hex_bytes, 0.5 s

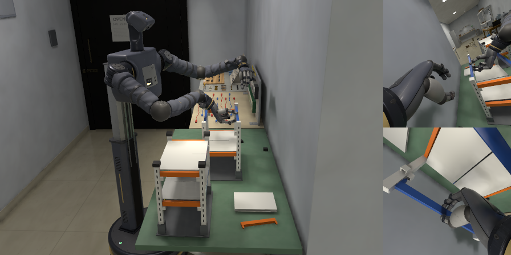R 208 608 1724, 100 2 -8, -1 100 2, 15, tips 15 31 124, 25 61 125, 6 61 126, -10 43 55, -22 42 50. L 286 505 1962, -8 84 -54, -22 52 83, 39, tips 15 -20 124, 24 -74 125, 7 -74 125, -10 -40 66, -22 -39 60. Base. Camera 903, -1 36 93, 100 4 0

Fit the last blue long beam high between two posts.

802869806800800800FFB800800800800800800800800800800800800800800800800800800800800800973800800800800800800800800800800800800800800800800800800
